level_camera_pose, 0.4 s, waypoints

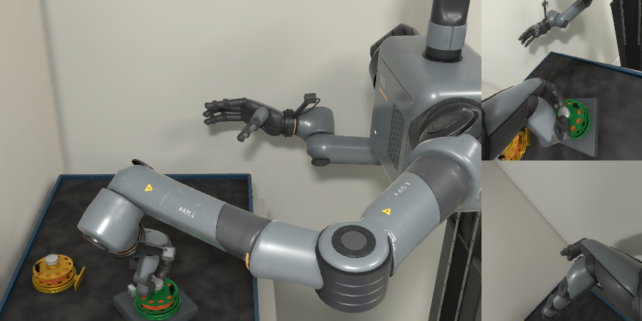R -31 617 1299, -78 6 -63, -62 -21 75, 96, tips 17 -13 122, 29 106 123, 6 107 125, -18 107 121. L -147 718 867, -1 100 0, -24 0 -97, 8, tips 19 -29 107, 25 -63 109, 6 -44 68, -13 -41 60. Base. Camera 783, 0 48 88, 100 0 0
R492654575422506437438479575096t500500500i500500500m500500500r500500500 L463680467499600500476500403008t500500500i500500500m500500500r500500500 B500500500

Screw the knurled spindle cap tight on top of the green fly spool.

L464680467499600501430500429000t501482491i498518488m500500495r500499497
